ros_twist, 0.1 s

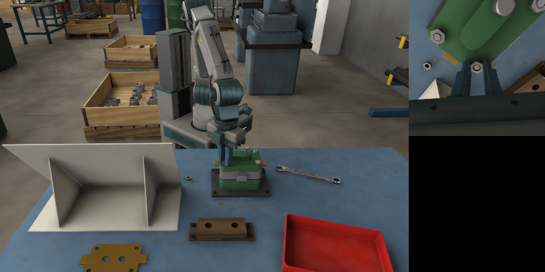R 401 -318 120, 0 0 -100, 100 -5 0, 16. Base. Camera 837 -902 635, -57 64 -51, 75 66 -1

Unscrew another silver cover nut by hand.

twist: {linear: {x: 0.000, y: 0.000, z: 0.000}, angular: {x: 0.01, y: -0.01, z: 0.39}}
gripper: {position: 0.000}
cmd_vel: {linear: {x: 0.000, y: 0.000}, angular: {z: 0.00}}
